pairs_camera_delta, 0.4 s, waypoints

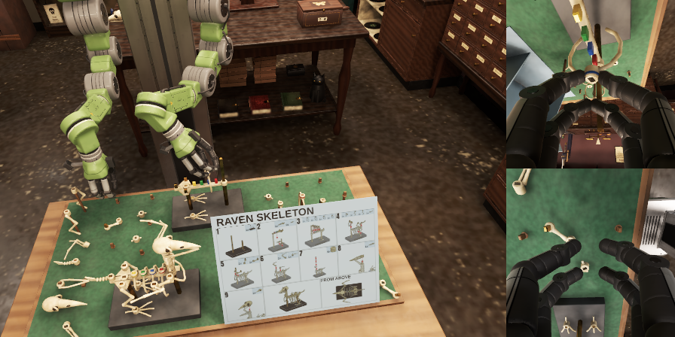R -464 72 1185, 4 73 69, -13 -68 72, 19, tips 18 -17 147, 18 17 147, -18 17 147, -18 -18 146. L -130 -1 1124, 57 65 50, 16 -68 71, 11, tips 18 15 146, 18 -13 148, -18 -4 146, -18 7 146. Base. Camera 979, -4 -73 -69

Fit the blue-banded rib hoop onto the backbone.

R: position x=+0 y=+0 z=+0 rotation rx=+0.0 ry=+0.0 rz=+0.1 grip=-1 thumb thumb_x=+0 thumb_y=+1 thumb_z=-1 index index_x=+0 index_y=+0 index_z=+0 middle middle_x=+0 middle_y=+0 middle_z=+0 ring ring_x=+0 ring_y=+0 ring_z=+0 | L: position x=+0 y=+10 z=+9 rotation rx=-0.1 ry=+0.0 rz=+0.3 grip=-11 thumb thumb_x=+0 thumb_y=-10 thumb_z=-4 index index_x=+0 index_y=+16 index_z=-7 middle middle_x=+0 middle_y=+13 middle_z=-7 ring ring_x=+0 ring_y=-13 ring_z=-6 | base forward=+0 left=+0 turn_left=+0.0
